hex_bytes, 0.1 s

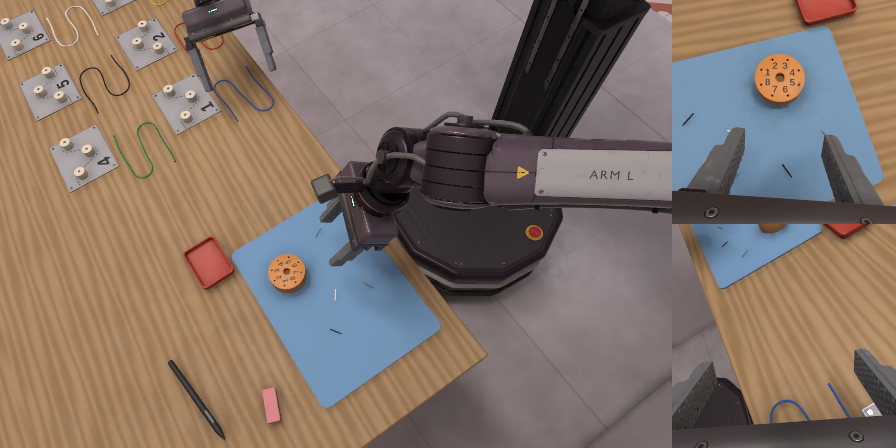R -212 656 611, 25 66 -71, -97 19 -17, 110. L -44 662 294, -49 87 -9, -21 -2 98, 61. Camera 764, -6 90 43, 100 6 0

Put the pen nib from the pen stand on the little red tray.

8008008008008008000008A784389783B7AD79A71E
